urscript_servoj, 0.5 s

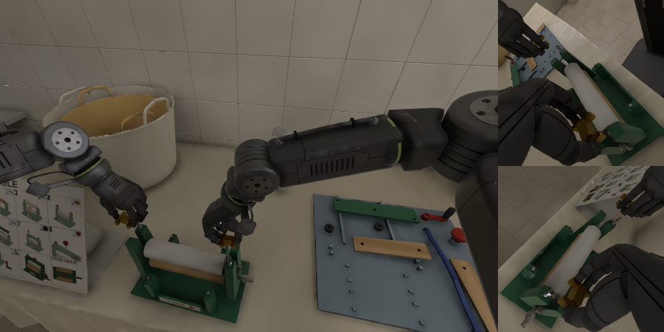R joints 106 26 -107 115 93 -53 17, 403 19 248, -8 -22 -97, 29 93 -24, 29, tips 13 19 104, 18 61 106, 3 61 106, -11 55 103, -23 56 92. L joints 104 59 -108 97 122 -74 -75, 472 249 249, 6 17 -98, 29 94 18, 29, tips 13 -17 105, 18 -59 106, 3 -59 105, -10 -53 103, -23 -54 92. Torso joints 743. Base. Camera 140 -5 660, 77 -6 -63, -7 -100 0
servoj([1.8552, 0.4456, -1.8602, 2.0089, 1.6250, -0.9201, 0.2915]) # right
rq_move(163) # right
set_thumb([0.013, 0.019, 0.104]) # right
set_index([0.018, 0.061, 0.106]) # right
set_middle([0.003, 0.061, 0.106]) # right
set_ring([-0.011, 0.055, 0.103]) # right
set_little([-0.023, 0.056, 0.092]) # right
servoj([1.8123, 1.0245, -1.8846, 1.7011, 2.1306, -1.2983, -1.3123]) # left
rq_move(163) # left
set_thumb([0.013, -0.017, 0.105]) # left
set_index([0.018, -0.059, 0.106]) # left
set_middle([0.003, -0.059, 0.105]) # left
set_ring([-0.010, -0.053, 0.103]) # left
set_little([-0.023, -0.054, 0.092]) # left
set_torso([0.743])
set_base([0.000, 0.000, 0.0000])

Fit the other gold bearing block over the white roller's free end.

servoj([1.7868, 0.4501, -1.9125, 2.0175, 1.5110, -0.8480, 0.3006]) # right
rq_move(210) # right
set_thumb([0.013, 0.031, 0.102]) # right
set_index([0.018, 0.053, 0.104]) # right
set_middle([0.003, 0.055, 0.104]) # right
servoj([1.7600, 1.0095, -1.9325, 1.6902, 2.1099, -1.2158, -1.3503]) # left
rq_move(209) # left
set_thumb([0.013, -0.030, 0.102]) # left
set_index([0.018, -0.050, 0.103]) # left
set_middle([0.004, -0.054, 0.104]) # left
set_ring([-0.010, -0.054, 0.103]) # left
set_torso([0.744])
set_base([0.000, 0.000, -0.0001])
